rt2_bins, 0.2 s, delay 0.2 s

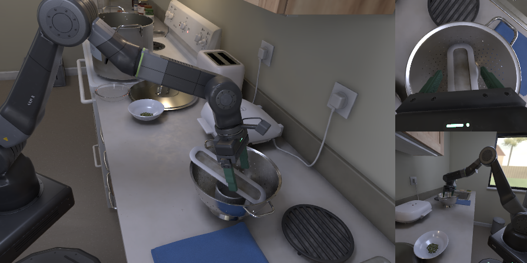R 271 -629 115, -2 -34 -94, -100 2 1, 89. Camera -299 -720 618, 78 30 -56, 40 -91 8

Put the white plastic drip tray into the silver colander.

0 122 143 148 106 126 128 19
